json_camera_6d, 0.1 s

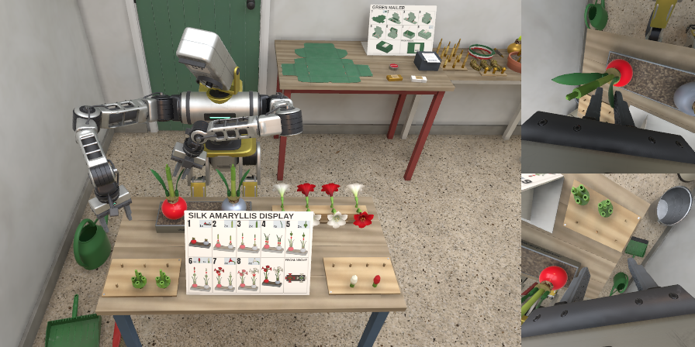R -460 156 1300, -3 73 68, -77 42 -48, 68. L -288 2 1446, -45 65 61, 89 31 32, 20. Base. Camera 1254, 3 -73 -68
{"right": {"position": [-0.460, 0.156, 1.300], "rotation": [0.642, 0.536, -0.548, -0.766, 0.422, -0.484], "gripper": 0.068}, "left": {"position": [-0.288, 0.002, 1.446], "rotation": [-0.022, -0.692, 0.722, 0.894, 0.309, 0.324], "gripper": 0.020}, "base": [0.000, 0.000, 0.000]}

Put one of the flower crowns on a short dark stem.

{"right": {"position": [-0.484, 0.175, 1.300], "rotation": [0.491, 0.604, -0.627, -0.871, 0.317, -0.376], "gripper": 0.068}, "left": {"position": [-0.271, -0.019, 1.426], "rotation": [-0.036, -0.694, 0.719, 0.896, 0.296, 0.330], "gripper": 0.020}, "base": [0.000, 0.000, 0.000]}
